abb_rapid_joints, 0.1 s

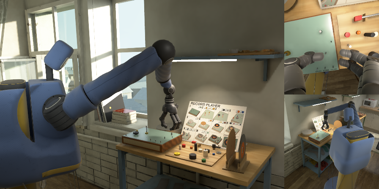R joints 123 20 -123 101 -63 27 -116, 772 -53 131, -1 1 -100, 25 -97 -1, 41, tips 0 -33 159, 15 31 160, -15 31 160. Torso joints 604. Base. Camera -71 -1486 623, 41 90 -15, 91 -42 -3
MoveAbsJ [123.0,19.7,-123.3,100.9,-63.1,26.6,-115.8], vmax, fine, tool0;
g_MoveTo 41.2;
Set_thumb [0.0,-32.8,158.5];
Set_index [15.2,30.9,160.0];
Set_middle [-15.2,31.0,160.4];
Set_torso [603.8];
Set_base [0.0,0.0,0.0];

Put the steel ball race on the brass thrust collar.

MoveAbsJ [123.0,21.4,-126.2,96.7,-63.8,27.4,-121.8], vmax, fine, tool0;
Set_thumb [0.0,-32.7,158.5];
Set_index [15.2,31.1,160.3];
Set_middle [-15.2,31.1,160.3];
